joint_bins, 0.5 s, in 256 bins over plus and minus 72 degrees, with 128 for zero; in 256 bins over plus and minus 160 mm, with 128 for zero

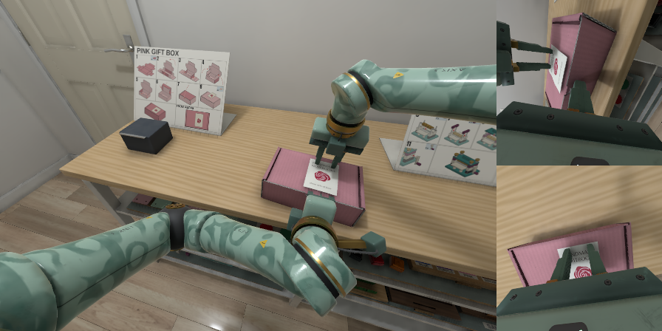R joints 128 8 -116 73 -97 82 39, 645 -41 87, 23 0 -97, -4 -100 -1, 30. L joints 66 6 -76 122 47 -144 39, 512 -28 56, 87 -4 -49, -49 -1 -87, 0. Torso joints 170. Base. Head 20 42. Camera 224 28 408, 70 25 -67, 34 -94 0

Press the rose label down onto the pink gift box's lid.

130 131 130 136 137 139 125 70 128 128 128 128 128 128 128 0 128 128 128 128 128 128
